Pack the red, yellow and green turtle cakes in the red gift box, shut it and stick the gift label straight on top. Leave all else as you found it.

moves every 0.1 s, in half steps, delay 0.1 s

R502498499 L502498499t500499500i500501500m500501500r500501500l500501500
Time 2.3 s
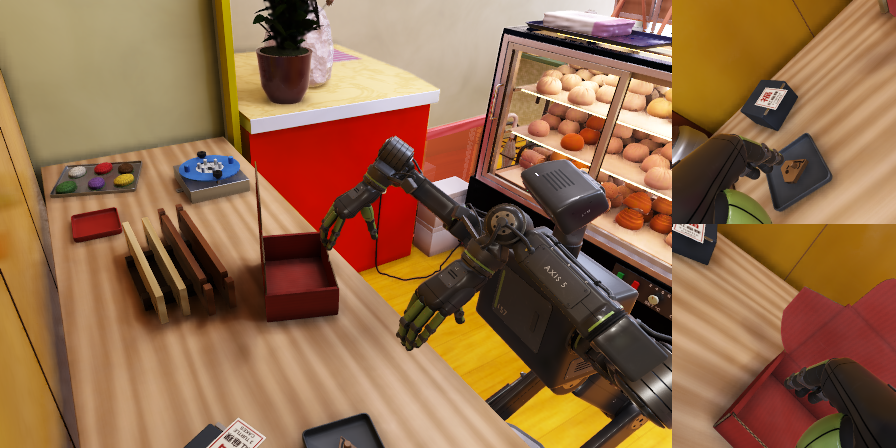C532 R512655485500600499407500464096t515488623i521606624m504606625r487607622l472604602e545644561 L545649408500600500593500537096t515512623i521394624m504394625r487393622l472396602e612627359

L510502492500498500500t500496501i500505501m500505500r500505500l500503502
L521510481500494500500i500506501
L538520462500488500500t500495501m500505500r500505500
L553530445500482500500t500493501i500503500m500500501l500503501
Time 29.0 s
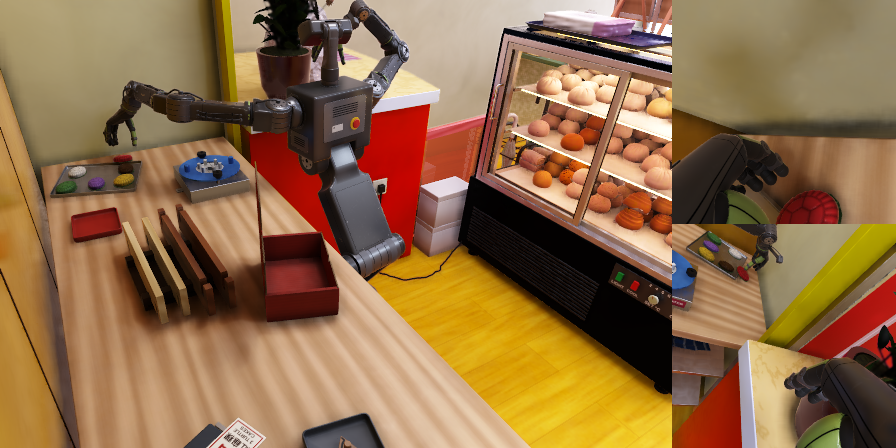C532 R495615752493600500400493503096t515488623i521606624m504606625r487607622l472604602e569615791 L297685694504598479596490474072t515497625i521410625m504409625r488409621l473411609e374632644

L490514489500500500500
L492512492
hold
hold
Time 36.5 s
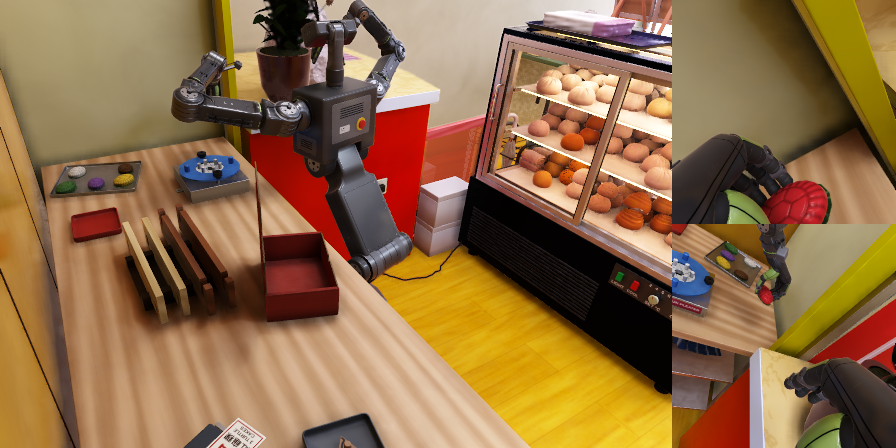C532 R495615747493600499400493493096t515488623i521606624m504606625r487607622l472604602e566614791 L382654711500600501564500424047t515486624i521424625m504423626r488427622l472410609e387621620

B455487569
B453487572
B454487571
B456488568
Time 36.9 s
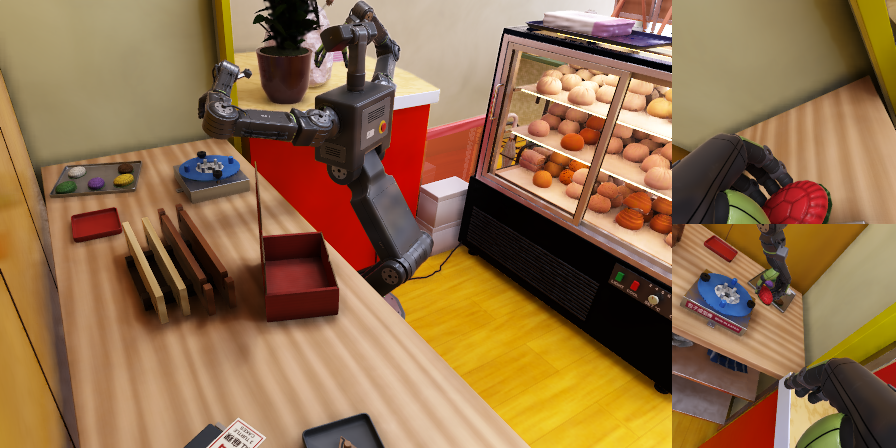C532 R500615732493600498404493472096t515488623i521606624m504606625r487607622l472604602e559615792 L396654675500600501579501439047t516486624i521424625m504424625r488427622l472410609e419621588

B460489562
B466491553
B474493541
B483495527
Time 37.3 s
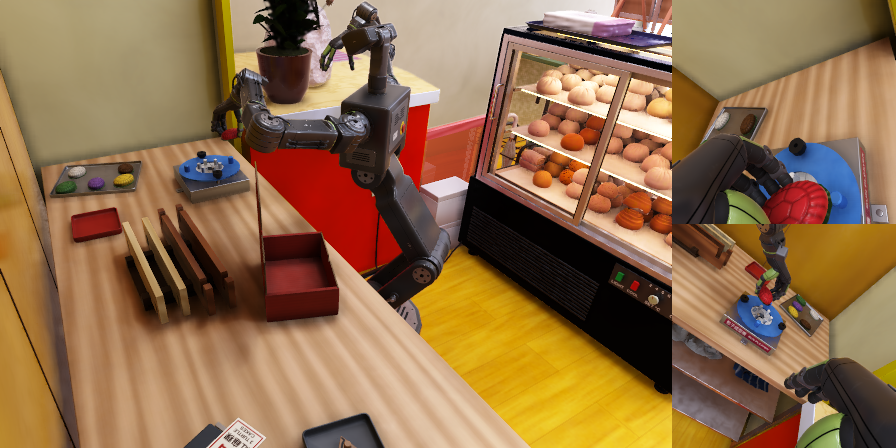C532 R506614722493600497411493456096t515488623i521606624m504606625r487607622l472604602e552615791 L414654647499600501589501454047t516486624i521424625m504424625r488427622l472410609e453621565

B492498512
L493502504498500500500 B497501507
L494502500 B494504515
B488507529
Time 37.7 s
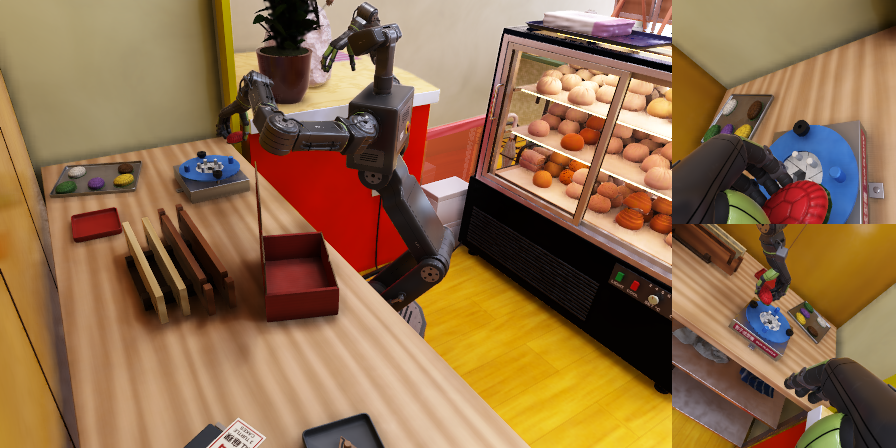C532 R506615721494600496413493452096t515488623i521606624m504606625r487607622l472604602e550615791 L417654641499600500591501458047t516486624i521424625m504424625r488427622l472410609e463621559

B483510542
B478512553
B473514562
B470516568
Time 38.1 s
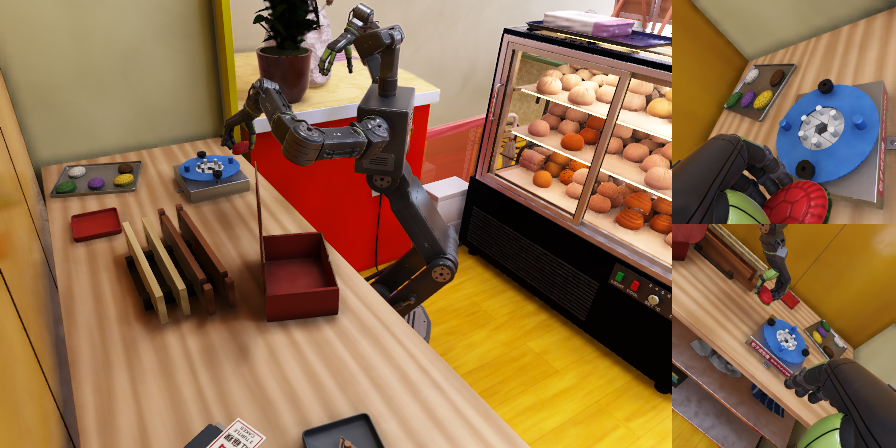C532 R504615707494600496420493440096t515488623i521606624m504606625r487607622l472604602e540614785 L428654616499600500596501470047t516486624i521424625m504424625r488427622l472410609e481621544

B469516573
B469516576
B469516575
B470516571
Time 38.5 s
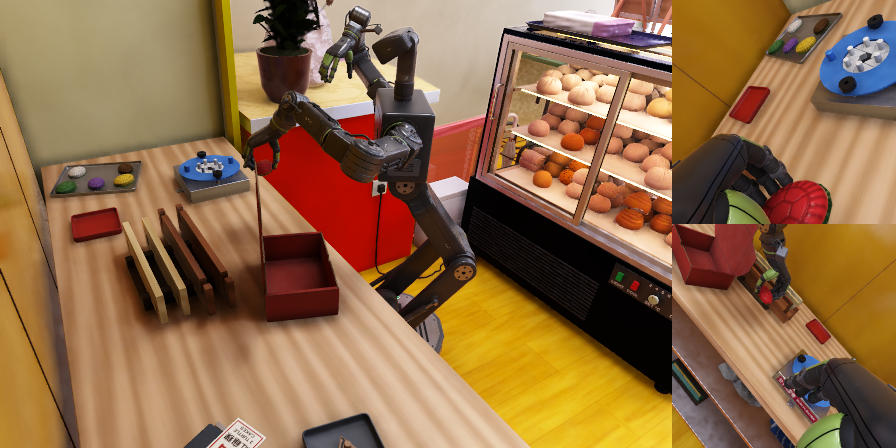C532 R506615686495600495435493424096t515488623i521606624m504606625r487607622l472604602e524615770 L451654580499600500600501492047t516486624i521424625m504424625r488427622l472410609e519621522

B472514566
B475513559
B480511550
B485509538
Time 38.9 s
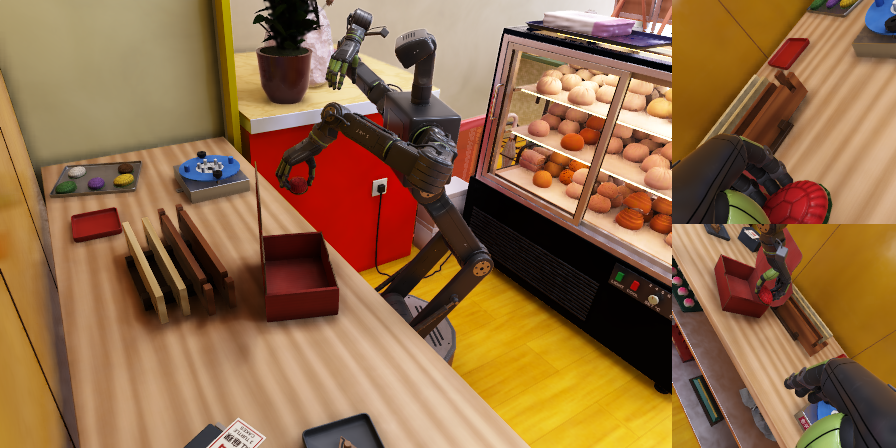C532 R512615668496600494451493413096t515488623i521606624m504606625r487607622l472604602e512615753 L478654554499600500599501512047t516486624i521424625m504424625r488427622l472410609e557621510

B490506525
B495503512
hold
hold
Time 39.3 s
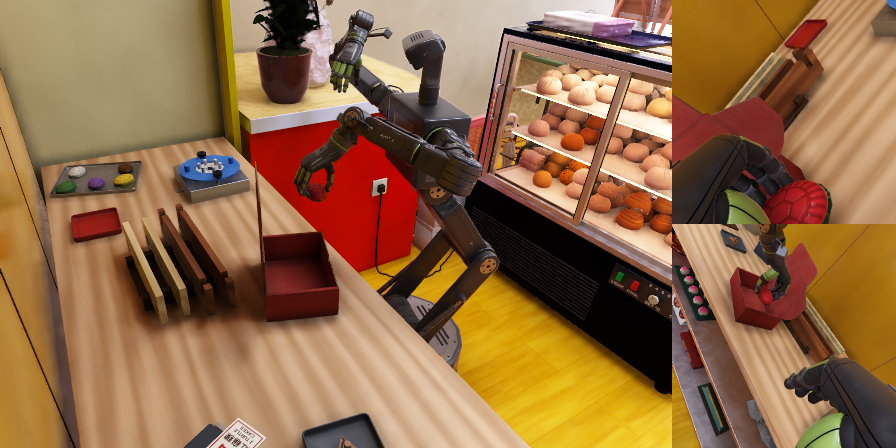C532 R514615662497600494457493410096t515488623i521606624m504606625r487607622l472604602e508615746 L488654547499600500598501518047t516486624i521424625m504424625r488427622l472410609e573621507

hold
hold
hold
L505502481500506500500
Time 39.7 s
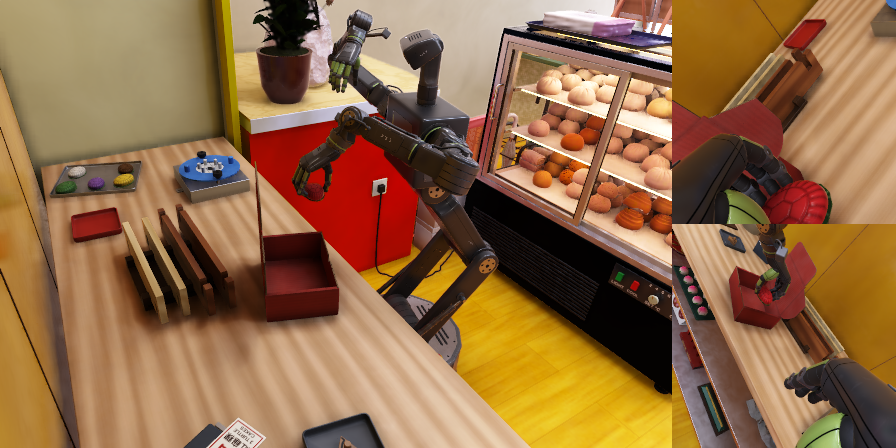C532 R513615663497600494457493410096t515488623i521606624m504606625r487607622l472604602e508615746 L487654547499600500598501518047t516486624i521424625m504424625r488427622l472410609e573621507

L504510462500514500500
L502520435500522500500
L503526414500530502500
L504530402500534502500
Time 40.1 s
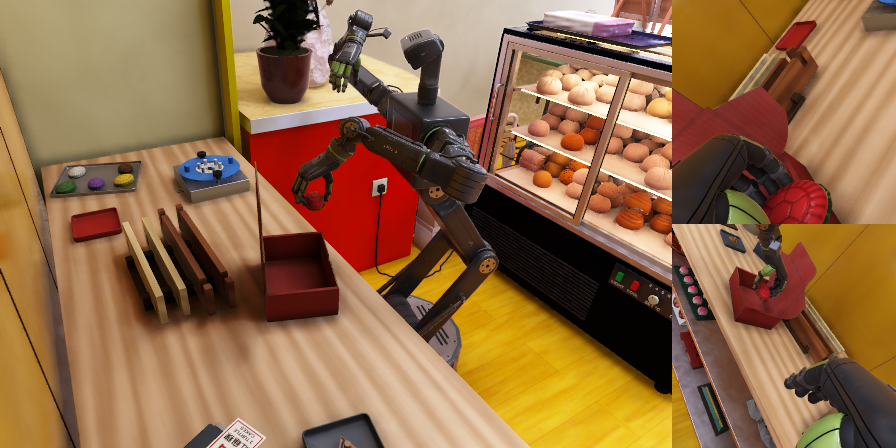C532 R513615663497600494457493410096t515488623i521606624m504606625r487607622l472604602e508615746 L488657536500600500600500506047t516486624i521424625m504424625r488427622l472410609e578625505

L503530398500534500500
L504530396500536500500
L503530398500536502500
L503530398498536501500e492506500
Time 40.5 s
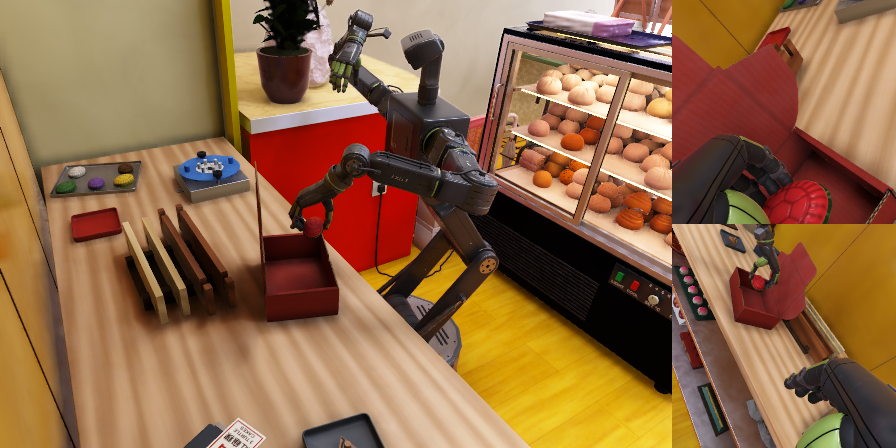C532 R513615663497600494457493410096t515488623i521606624m504606625r487607622l472604602e508615746 L488665514499600501598501480047t516486624i521424625m504424625r488427622l472410609e585632504

L503530400498536501500e471498501
L502528412498536501500
L502528426498536501500
L501524455498530501500
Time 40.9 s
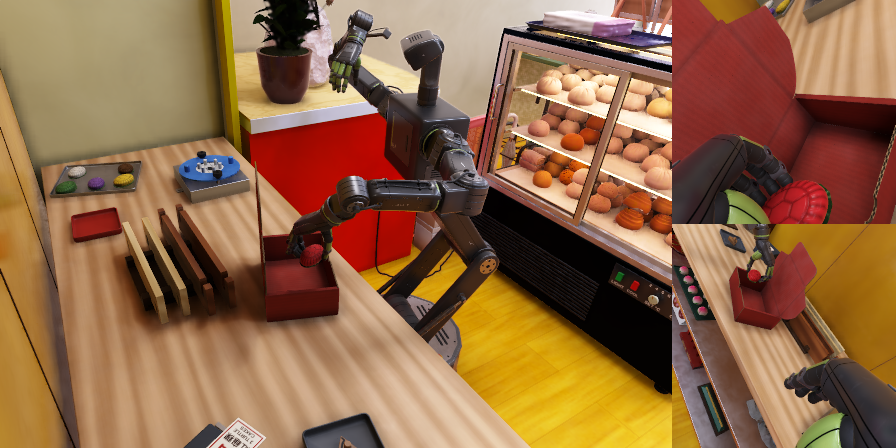C532 R513615663497600494457493410096t515488623i521606624m504606625r487607622l472604602e508615746 L488672493499600501589502455047t516486624i521424625m504424625r488427622l472410609e580633504

L501520480498520501500
L503510497
L504500501498502500500
hold
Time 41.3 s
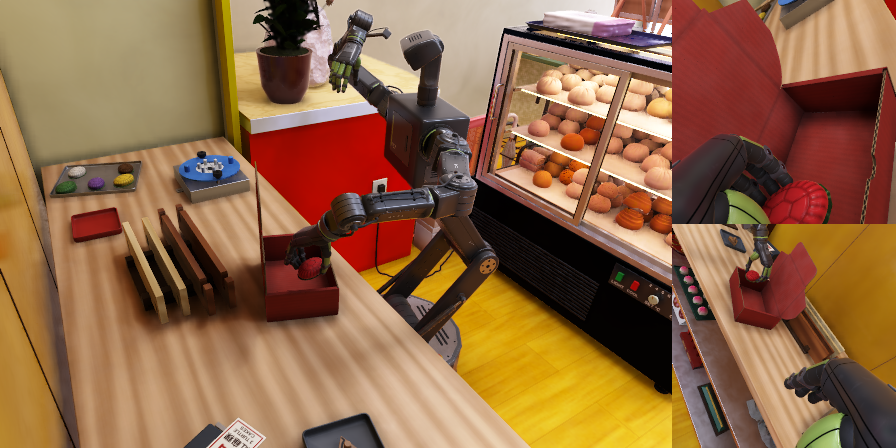C532 R513615663497600494457493410096t515488623i521606624m504606625r487607622l472604602e508615746 L488676488498600500583502444047t516486624i521424625m504424625r488427622l472410609e574634505

L501496502500500500500
hold
L501500502
L501514502
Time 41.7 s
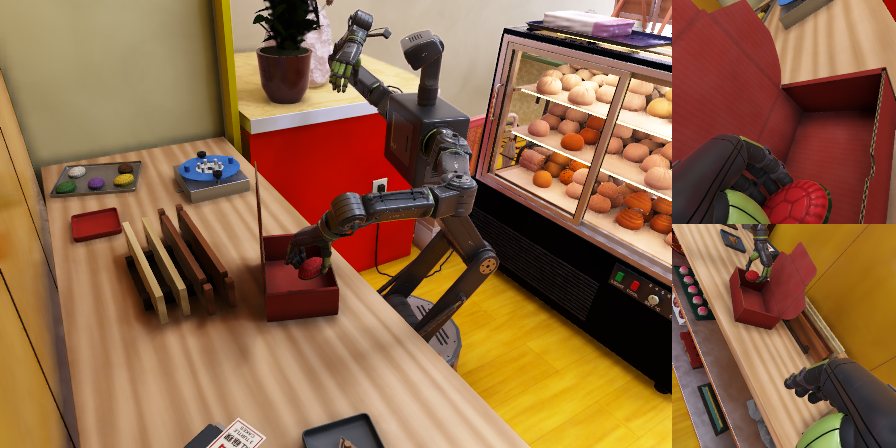C532 R513615663497600494457493410096t515488623i521606624m504606625r487607622l472604602e508615746 L488676488498600500583502444047t516486624i521424625m504424625r488427622l472410609e574634505

L504530501500500498500
L504542501
L503550503
L503552503
